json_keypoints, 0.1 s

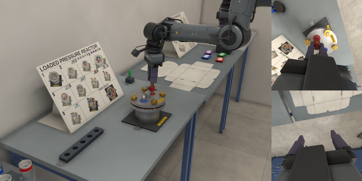R 200 -270 1099, 0 0 -100, 0 -100 0, 94. L 369 274 999, 0 0 -100, -72 69 0, 21. Base. Camera -117 1363 1510, 42 -80 -43, -88 -47 1
{"right": {"points": [200.0, -269.9, 1219.2, 200.0, -212.9, 1099.2, 200.0, -326.9, 1099.2]}, "left": {"points": [369.0, 273.2, 1118.7, 354.8, 287.6, 998.7, 383.9, 259.5, 998.7]}, "base": [0.0, 0.0, 0.000]}

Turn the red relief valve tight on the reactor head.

{"right": {"points": [200.4, -269.7, 1219.4, 200.4, -212.7, 1099.4, 200.4, -326.7, 1099.4]}, "left": {"points": [369.1, 273.3, 1118.7, 366.0, 283.0, 998.8, 373.0, 263.8, 998.7]}, "base": [0.1, 0.0, 0.000]}
